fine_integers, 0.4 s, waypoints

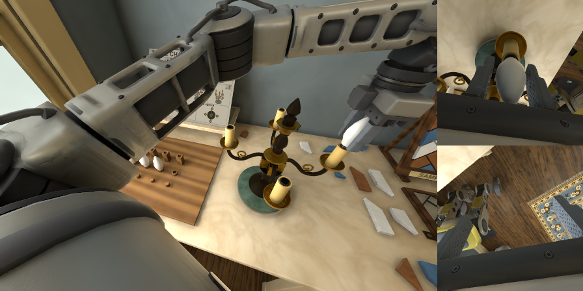R 250 -390 441, 0 0 -100, 0 -100 0, 110. L 485 -42 293, 1 0 -100, -91 -41 -1, 42. Base. Head 36 44. Camera 106 49 510, 58 43 -69, 59 -80 0
25020,-38994,44092,-31412,27,-22,11000,48455,-4241,29290,-26341,17013,-158,4191,0,0,0,6364,7618

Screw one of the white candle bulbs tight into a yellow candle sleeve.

25032,-38988,44092,-31414,30,-19,11000,48462,-4239,29253,-31003,5016,-73,4191,1,1,0,6358,7619
